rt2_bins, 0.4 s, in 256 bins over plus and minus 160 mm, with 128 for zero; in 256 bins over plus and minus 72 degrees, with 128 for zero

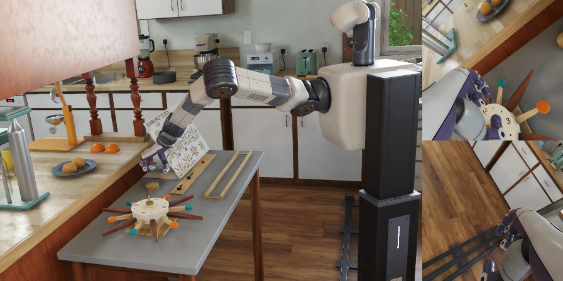R 500 -270 1017, 0 0 -100, 100 0 0, 27, tips 16 18 107, 16 76 107, 6 44 74, -10 41 66, -22 39 60. L 286 712 971, 0 0 -100, -56 -83 0, 18, tips 17 -23 106, 17 -70 107, 6 -44 74, -10 -40 66, -22 -39 59. Base. Camera -1326 917 1593, 92 -24 -30, -28 -96 -8

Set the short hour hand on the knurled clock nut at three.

0 128 128 128 128 128 128 185 128 128 128 128 128 128 128 128 128 128 128 128 128 128 128 199 82 128 129 128 128 205 128 128 128 128 128 128 128 128 128 128 128 128 128 128 128 128 128 128
